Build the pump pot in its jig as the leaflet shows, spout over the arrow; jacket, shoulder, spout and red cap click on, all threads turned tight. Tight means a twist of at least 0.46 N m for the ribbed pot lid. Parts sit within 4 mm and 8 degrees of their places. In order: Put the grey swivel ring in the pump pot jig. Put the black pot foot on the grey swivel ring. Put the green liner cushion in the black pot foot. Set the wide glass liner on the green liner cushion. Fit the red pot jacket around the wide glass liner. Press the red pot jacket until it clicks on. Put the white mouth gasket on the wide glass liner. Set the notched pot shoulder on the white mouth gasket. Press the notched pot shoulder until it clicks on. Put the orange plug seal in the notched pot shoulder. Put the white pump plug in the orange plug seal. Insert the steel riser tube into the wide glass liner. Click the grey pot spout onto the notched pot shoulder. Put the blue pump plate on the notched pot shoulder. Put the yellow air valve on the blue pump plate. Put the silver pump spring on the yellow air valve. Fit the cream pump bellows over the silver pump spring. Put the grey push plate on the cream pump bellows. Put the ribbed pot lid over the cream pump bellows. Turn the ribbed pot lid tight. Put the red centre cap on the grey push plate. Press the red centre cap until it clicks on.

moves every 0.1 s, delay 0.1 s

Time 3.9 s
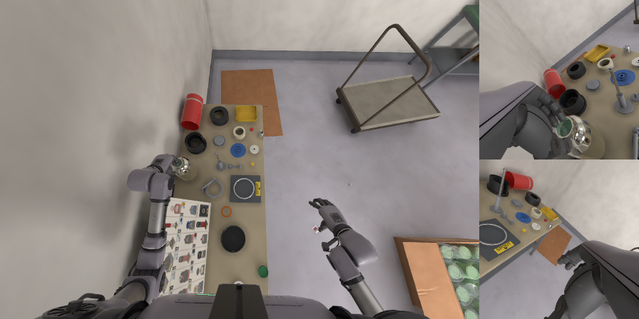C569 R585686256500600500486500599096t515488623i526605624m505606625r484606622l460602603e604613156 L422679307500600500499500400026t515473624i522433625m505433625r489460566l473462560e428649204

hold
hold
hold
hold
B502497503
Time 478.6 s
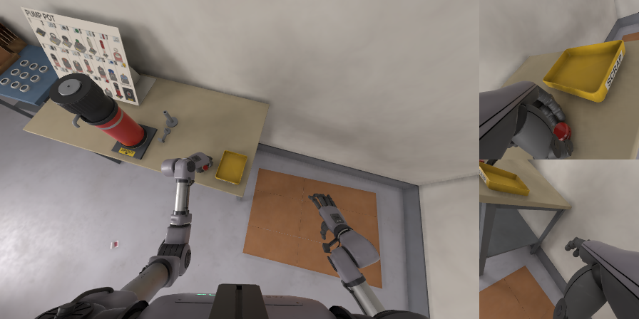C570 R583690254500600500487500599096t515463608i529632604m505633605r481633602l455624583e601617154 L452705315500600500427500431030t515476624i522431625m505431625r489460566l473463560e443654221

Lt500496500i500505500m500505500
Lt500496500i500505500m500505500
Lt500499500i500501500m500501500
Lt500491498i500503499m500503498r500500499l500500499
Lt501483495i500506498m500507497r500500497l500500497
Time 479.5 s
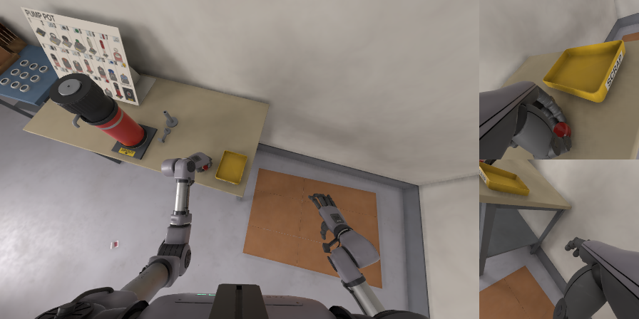C570 R583690254500600500487500599096t515463608i529632604m505633605r481633602l455624583e601617154 L452705315500600500427500431020t515471624i522437625m505436625r489460563l473463557e443654221

Lr500500497l500500498
Lt502479493r500500497l500500498
hold
L500498500i499510497r500499497l500499498
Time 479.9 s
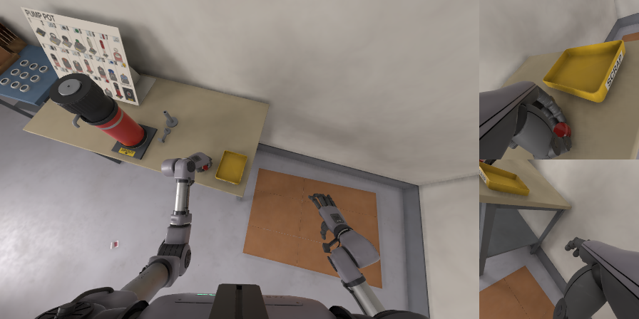C570 R583690254500600500487500599096t515463608i529632604m505633605r481633602l455624583e601617154 L452705315500600500427500431020t515472624i522437625m505436625r489460560l473463555e443654221

L500491500
L499481500
L495469502500499500500i499511497r500499499l500499498
L489460505500497500500
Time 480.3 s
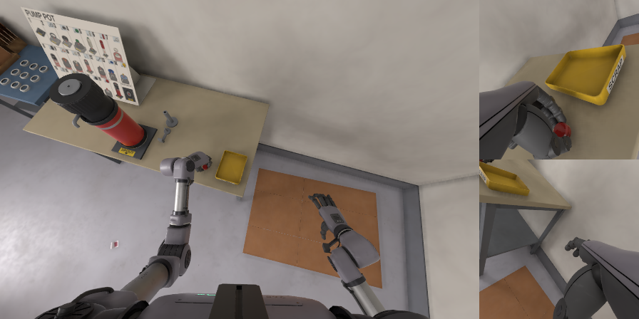C570 R583690254500600500487500599096t515463608i529632604m505633605r481633602l455624583e601617154 L452701315500600500427500431020t515471624i522437625m505436625r488459557l473462553e443654221

L479457510500493500500
L471456513500491500500
L467457514500490500500
L466457515500489500500
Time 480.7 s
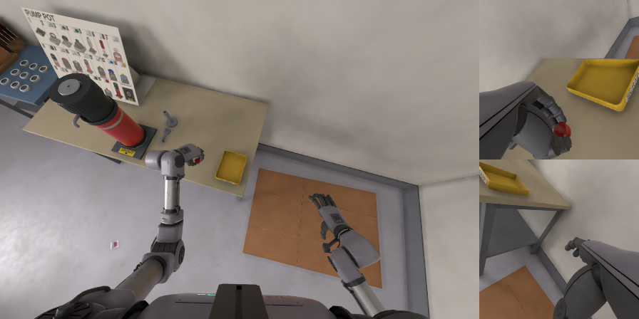C570 R583690254500600500487500599096t515463608i529632604m505633605r481633602l455624583e601617154 L444683318500600500434500425020t515471624i522437625m505436625r488458556l472461551e436653224

L467458515500489499500
L466458515500489500500
L466458514499489500500
L467458514500490500500
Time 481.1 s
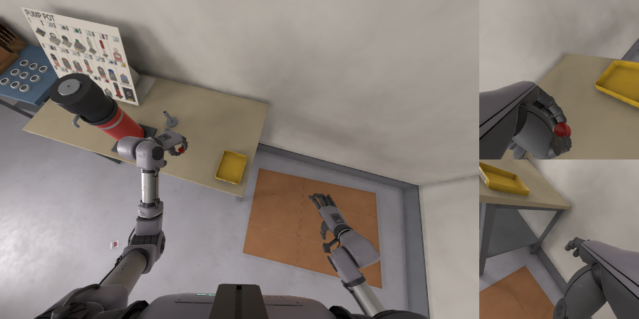C570 R583690254500600500487500599096t515463608i529632604m505633605r481633602l455624583e601617154 L430665324500600500447500415020t515471624i522437625m505436625r488458556l472461551e420649232

L467458515500490500500
L466458515500489500500
L466457515500489500500
L466458514500489500500
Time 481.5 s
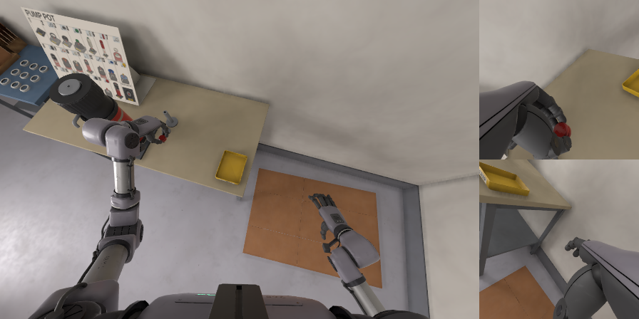C570 R583690254500600500487500599096t515463608i529632604m505633605r481633602l455624583e601617154 L416647330500600500460500408020t515471624i522437625m505436625r488458556l472461551e405640240

L466458514500489500500
L467458515500489500500
L468458515500490500500
L467458515500490500500
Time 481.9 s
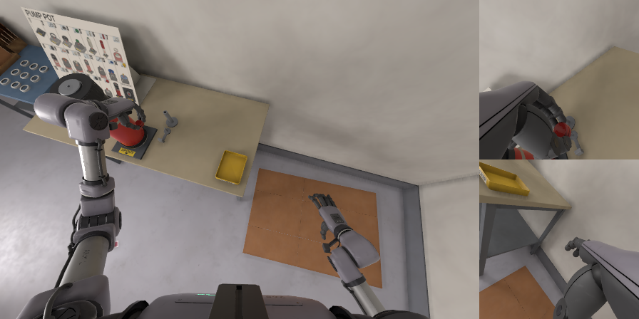C570 R583690254500600500487500599096t515463608i529632604m505633605r481633602l455624583e601617154 L401629337501600500476500403020t515471624i522437625m505436625r488458556l472461551e394629249

L466458514500489501500
L466458514500489501500
L467460515500489501500
L465462516500489501500
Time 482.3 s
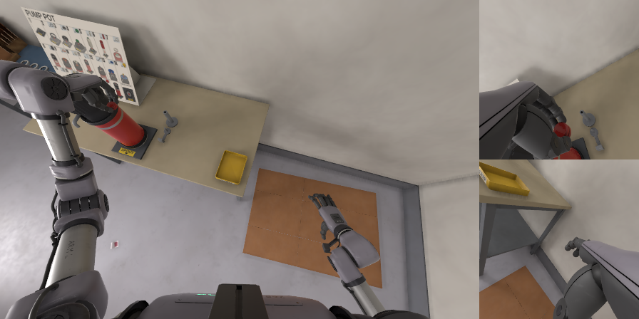C570 R583690254500600500487500599096t515463608i529632604m505633605r481633602l455624583e601617154 L387611343501600500491500400020t515471624i522437625m505436625r488458556l472461551e390617259

L462469517501489500500
L458478518501490500500
L454487520500489501500
L453494521500489501500
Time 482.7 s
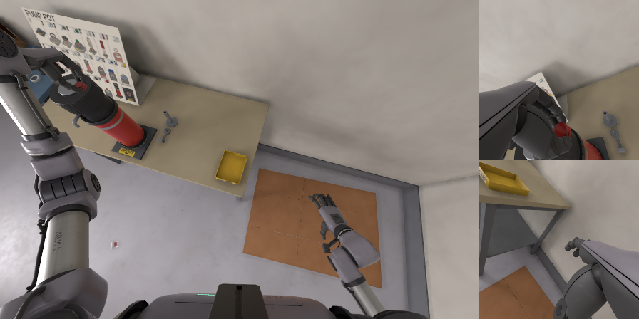C570 R583690254500600500487500599096t515463608i529632604m505633605r481633602l455624583e601617154 L370597350502600500507500400020t515471624i522437625m505436625r488458556l472461551e391603270

L455502521500490501500
L461509518500492502500
L476518511500495502500
L491522504
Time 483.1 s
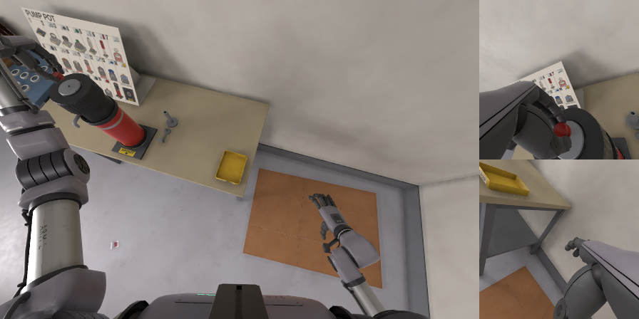C570 R583690254500600500487500599096t515463608i529632604m505633605r481633602l455624583e601617154 L352597358502600499521499402020t515471624i522437625m505436625r488458556l472461551e392590277

L499517500
hold
hold
L500500501
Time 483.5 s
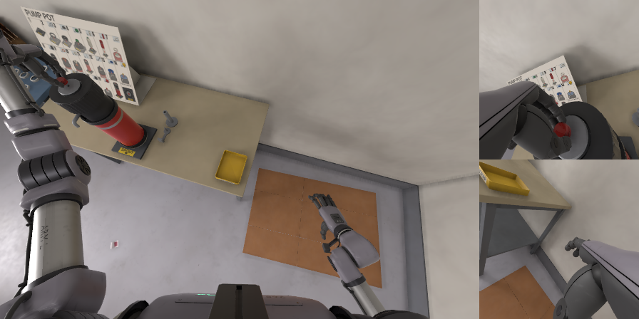C570 R583690254500600500487500599096t515463608i529632604m505633605r481633602l455624583e601617154 L349603359500600500523500403020t515471624i522437625m505436625r488458556l472461551e392592276

hold
hold
hold
L500503500
L500505500
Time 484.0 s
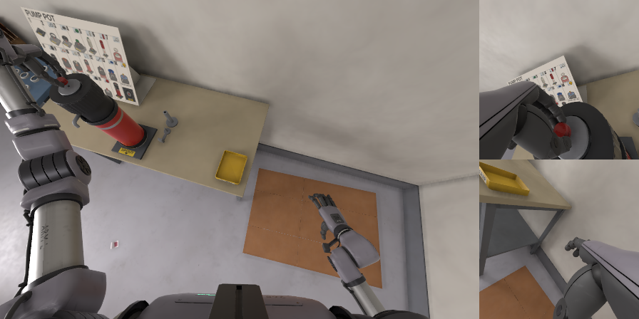C570 R583690254500600500487500599096t515463608i529632604m505633605r481633602l455624583e601617154 L349603359500600500523500403020t515471624i522437625m505436625r488458556l472461551e392593276

L500506500
L500505500
L500504500
L500503500
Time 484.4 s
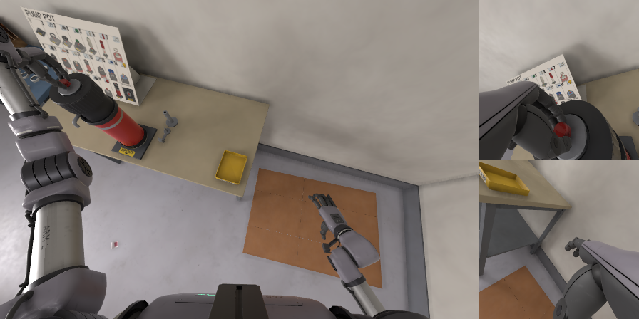C570 R583690254500600500487500599096t515463608i529632604m505633605r481633602l455624583e601617154 L349605359500600500523500403020t515471624i522437625m505436625r488458556l472461551e392594275

L500503501
hold
L500501500
hold
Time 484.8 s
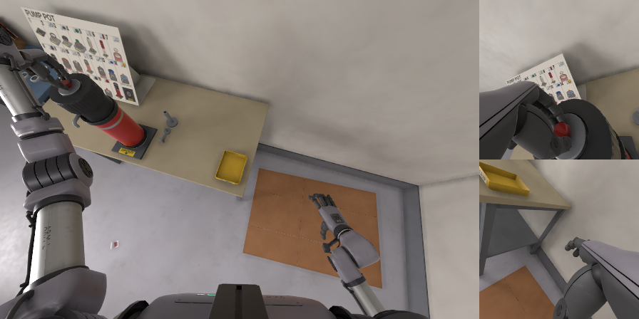C570 R583690254500600500487500599096t515463608i529632604m505633605r481633602l455624583e601617154 L349606359500600500523500403020t515471624i522437625m505436625r488458556l472461551e392595275

hold
L501501500t502484495i499509497m500508497r500499500l500499500
Lt501495499i500503499m500503499r500499500
Lt500501500i500499500m500499500r500501500l500501500
L500499500r500501500l500501500
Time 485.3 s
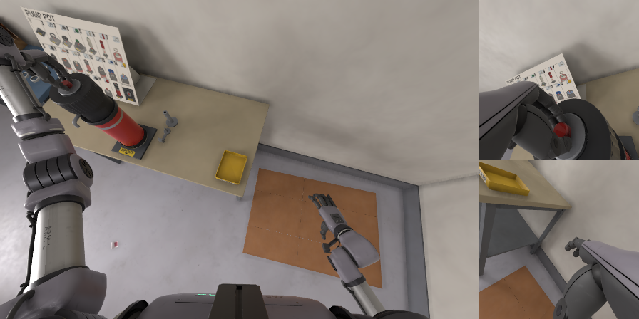C570 R583690254500600500487500599096t515463608i529632604m505633605r481633602l455624583e601617154 L349607359500600500523500403021t515473624i522437625m505436625r488457556l472460551e392595275

L500495500i500499500m500499500
L500491500t500500499i500499500m500499500
L499489500t500502500i500497500m500497500
L498491500t500503500i500496500m500496500
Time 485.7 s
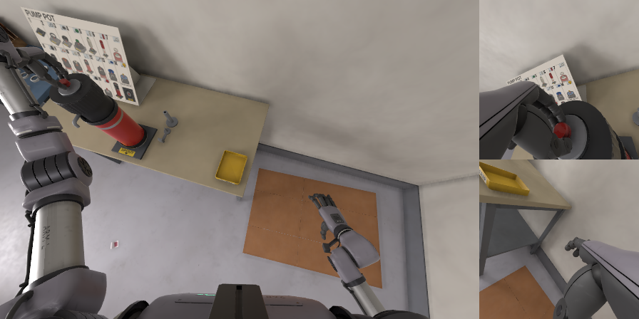C570 R583690254500600500487500599096t515463608i529632604m505633605r481633602l455624583e601617154 L349604359500600500523500403025t515474624i522435626m505434626r488458556l473461551e392594276

L499494500i500497500m500497500
Lt500501500i500498500m500499500r500501504l500501504
L500500500t500499500r500501505l500501505
Lt500498500i500503500m500502500r500502509l500501508
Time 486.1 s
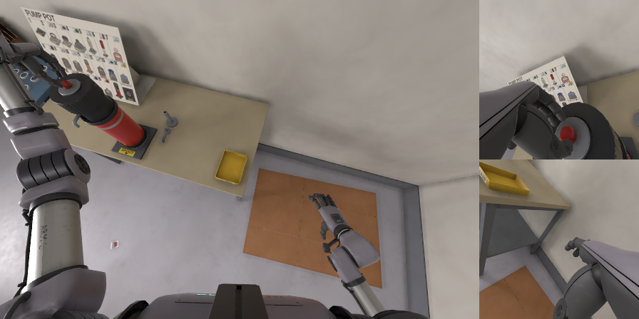C570 R583690254500600500487500599096t515463608i529632604m505633605r481633602l455624583e601617154 L349602359500600500523500403030t515476624i522431626m505431626r488459558l473462553e392592276

Lt500495500i499506500m500506500r500501507
hold
Lt500496500i499506500m500506500
Lt500496500i499506500m500506500
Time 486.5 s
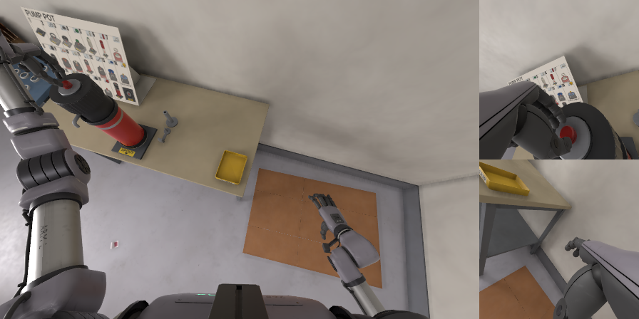C570 R583690254500600500487500599096t515463608i529632604m505633605r481633602l455624583e601617154 L349602359500600500523500403021t515472624i522437626m505436626r489460566l473462559e392592276

Lt500496500i499506499m500506499
Lt500496500i499507499m500506499
Lt500496500i499506500m500506500
Lt500496500
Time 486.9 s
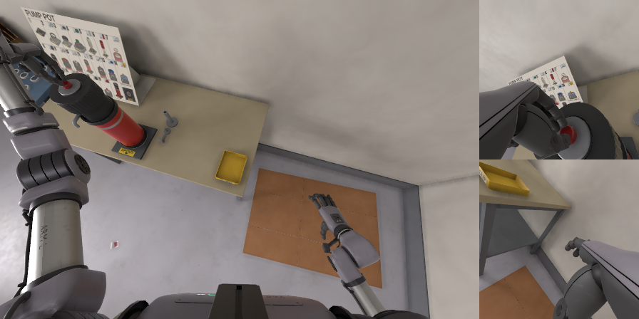C570 R583690254500600500487500599096t515463608i529632604m505633605r481633602l455624583e601617154 L349602359500600500523500403009t515467624i521444625m505443625r489460566l473462560e392592276

Lt500496500i500504500m500505500
Lt500496500m500504500
Lt500496500i500502500
Lt500496500
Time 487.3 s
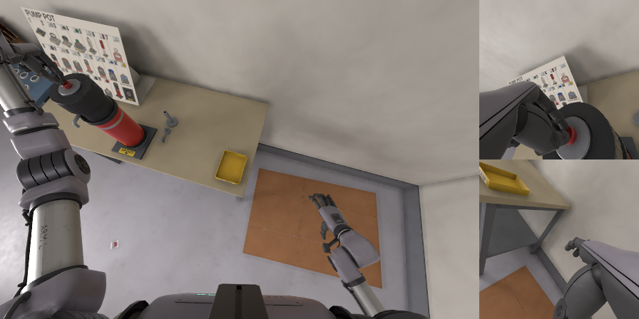C570 R583690254500600500487500599096t515463608i529632604m505633605r481633602l455624583e601617154 L349602359500600500523500403000t515463624i521449625m505449625r489460566l473462560e392592276

Lt500495500i500501500
Lt500499499i500502499
L500505500t501491497i500506498m500505498r500500499l500500499
L501510499t501487495i499508497m500506497r500500497l500500497
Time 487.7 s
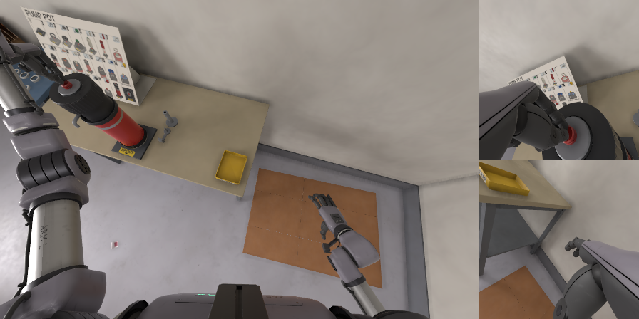C570 R583690254500600500487500599096t515463608i529632604m505633605r481633602l455624583e601617154 L349602359500600500523500403000t515460624i521449626m505450626r489460566l473462560e392592276

L502512499499500500500t500496499i500503499m500502499
L502514498498500499500t501491497i500505498m500502498r500500497
L503518498498501499500t503479491i499511495m500508495r500500497l500500498
L504521497498501499500t505468483i499517491m500514491l500500498
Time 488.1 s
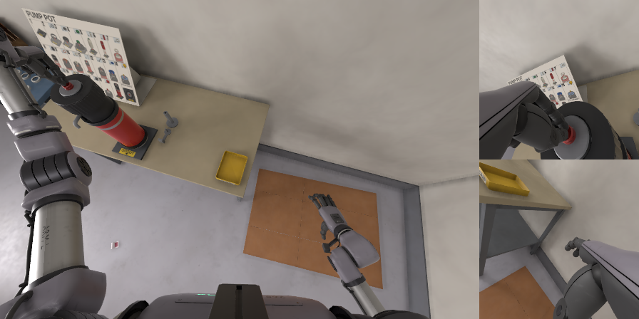C570 R582690254500600500487500599096t515463608i529632604m505633605r481633602l455624583e601617154 L349604359500600500523500403000t515459624i521450625m505452624r489460563l473462557e392594275

Lt505467482i499518491r500500497l500500498
L504521496497500499500t505469483r500500497l500500498
Ll500499498
Lr500499498l500499498
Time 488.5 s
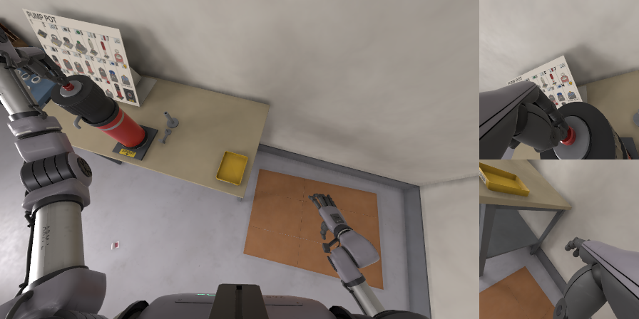C570 R582691254500600500487500599096t515463608i529632604m505633605r481633602l455624583e601617153 L349604359500600500523500403000t515457623i521451625m505455623r489460559l473462554e392594275

Lr500499498l500499498
hold
L504520496r500499499l500499499
L503515496498500500500l500499499
L502510497r500498499
L501504498499500500500l500499499
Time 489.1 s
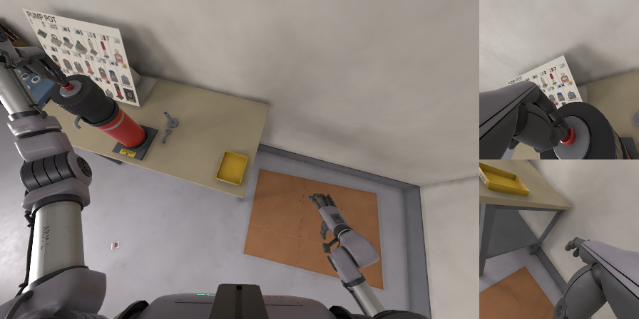C570 R582691254500600500487500599096t515463608i529632604m505633605r481633602l455624583e601617153 L349604359500600500523500403000t514457623i521451625m505455623r488458557l472461551e392594275

L500496499500500500500t505471484i499516492m500510493
L500485499t503482491i499508496m500502497r500501502l500500502
L500472500t501504499i501488501m500486501r500501505l500501504
L500461501t500521502i501485500m500481502r500502509l501502508
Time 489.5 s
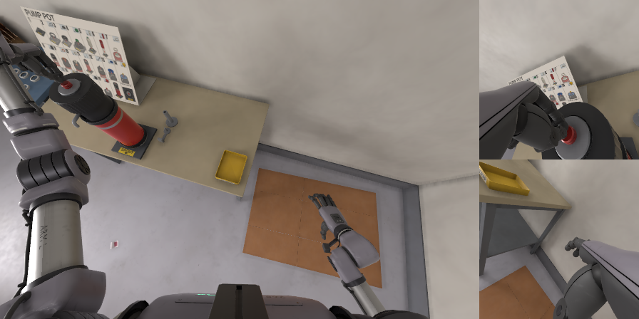C570 R583690254500600500487500599096t515463608i529632604m505633605r481633602l455624583e601616154 L349601359500600500523500403000t515456622i521449625m505454623r488457556l472460551e392591277

L500455500t500523502i502482500m500478502r500502508l501502506
L500462499i501486500m500484502r500501505l500501505
L500472500i501492500
L500486500r500500501l500500501
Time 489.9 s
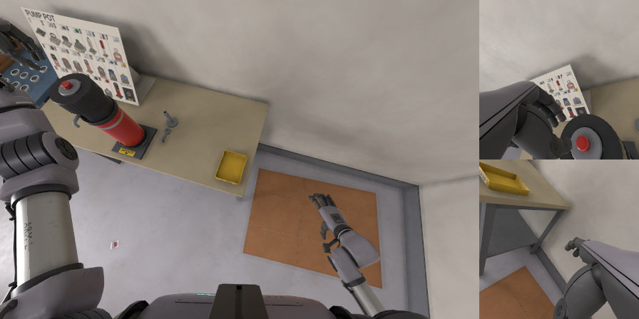C570 R583690254500600500487500599096t515463608i529632604m505633605r481633602l455624583e601617154 L349585359500600500523500403030t515476624i522431625m505431625r489460565l473462559e394579281

L500496500
hold
hold
hold
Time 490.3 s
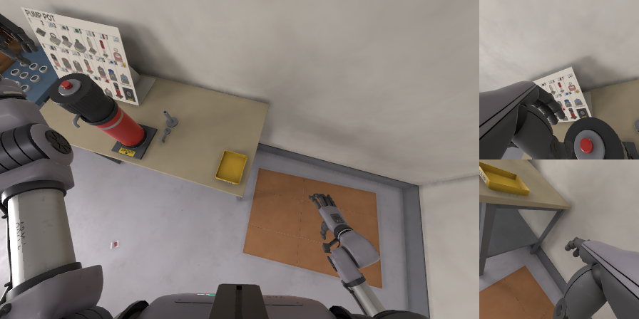C570 R583690254500600500487500599096t515463608i529632604m505633605r481633602l455624583e601617154 L349581359500600500523500403036t515478624i523428625m505428625r489460566l473462560e395575282

hold
hold
L499501500
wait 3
L496500489502494499500
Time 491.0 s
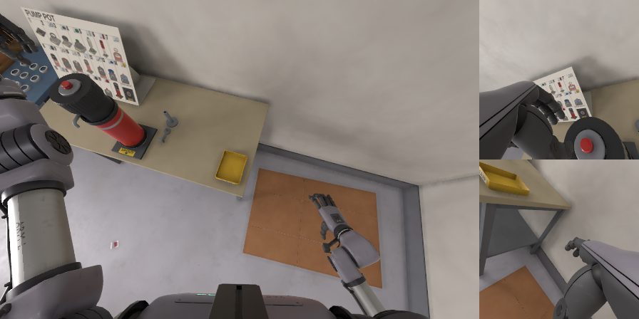C570 R583690254500600500487500599096t515463608i529632604m505633605r481633602l455624583e601617154 L349581359500600500523500403036t515478624i523428625m505428625r489460566l473462560e395575282

L491500477503487497500
L486504465504480495500
L484508460506476493500
L486519463507473493500
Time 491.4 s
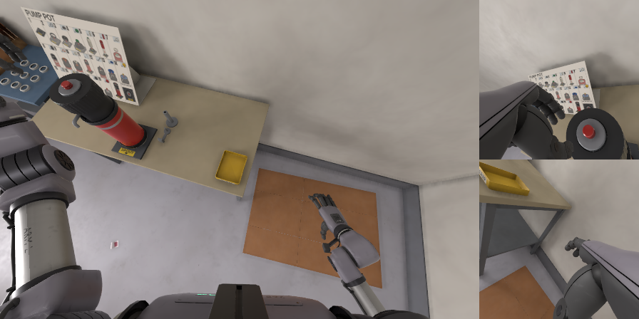C570 R583690254500600500487500599096t515463608i529632604m505633605r481633602l455624583e601617154 L345582349504600506544504410036t515478624i523428625m505428625r489460566l473462560e389585276

L490531471507472492500
L494542482506473492500
L495549488506473492500
L496552490507472492500
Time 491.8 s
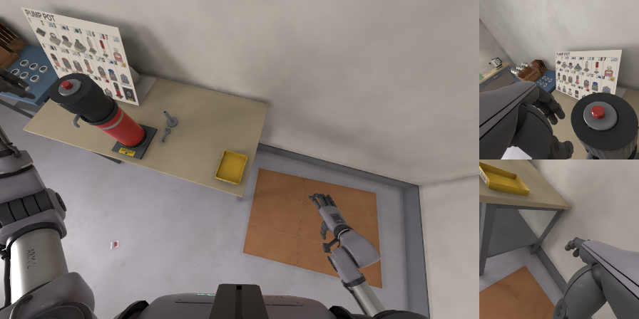C570 R583690254500600500487500599096t515463608i529632604m505633605r481633602l455624583e601617154 L341596338510598519576505435036t515478624i523428625m505428625r489460566l473462560e376601255

L497551490507473493500
L498547493506478494500
L499537497504485496500
L500530502502491497500
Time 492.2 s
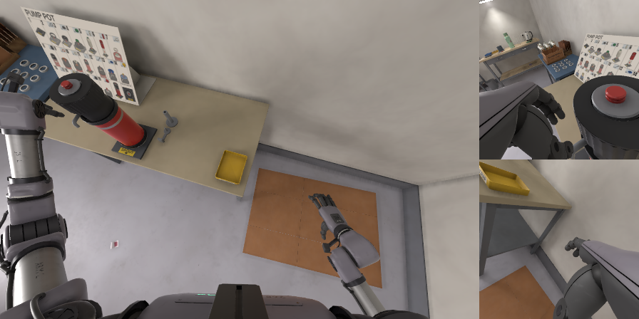C570 R583690254500600500487500599096t515463608i529632604m505633605r481633602l455624583e601617154 L340617335510594532594502466036t515478624i523428625m505428625r489460566l473462560e373611241

L502525506
L502521507500499500500
L502518507
L501511504
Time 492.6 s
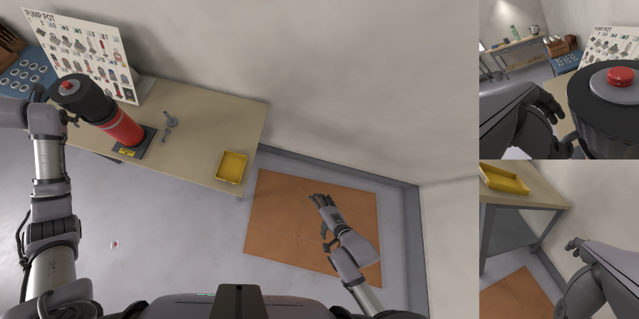C570 R583690254500600500487500599096t515463608i529632604m505633605r481633602l455624583e601617154 L340627338509594533596500471036t515478624i523428625m505428625r489460566l473462560e377617241

hold
L500500500
hold
hold
hold
